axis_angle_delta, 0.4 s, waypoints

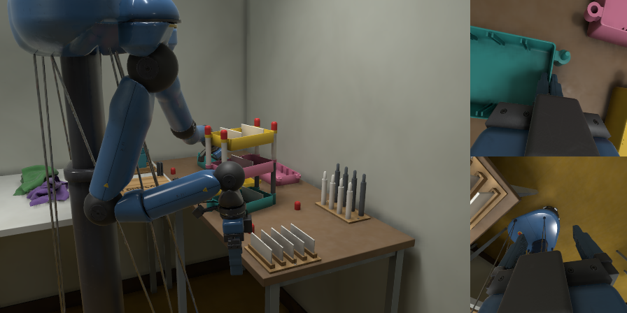R 263 -248 97, 7 -1 -100, -17 -99 0, 94. L 379 766 26, 47 16 -87, 31 -95 0, 7. Base. Camera 109 -1200 636, 15 95 -27, 99 -16 -1

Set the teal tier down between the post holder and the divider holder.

right position: 0.0 0.0 0.0
left position: 0.2 0.0 1.2; rotation: 0.23 -0.90 -0.37 0.4; gripper: 0.0
base: 0.0 0.0 0.0
